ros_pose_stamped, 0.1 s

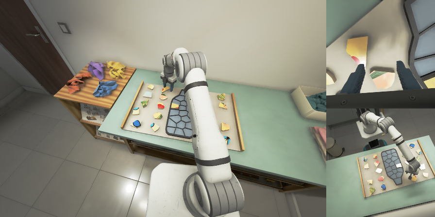R 720 181 76, 0 0 -100, -62 -79 1, 56. Base. Camera -1 156 739, 62 5 -79, 9 -100 0
pose: {position: {x: 0.7205, y: 0.1813, z: 0.0758}, orientation: {x: 0.945, y: -0.326, z: -0.001, w: 0.003}}
gripper: {position: 0.0565}
base: {forward: 0.0000, left: 0.0000, turn_left: 0.000}

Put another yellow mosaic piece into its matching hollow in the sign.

pose: {position: {x: 0.7583, y: 0.1987, z: 0.0664}, orientation: {x: 0.917, y: -0.399, z: 0.002, w: 0.001}}
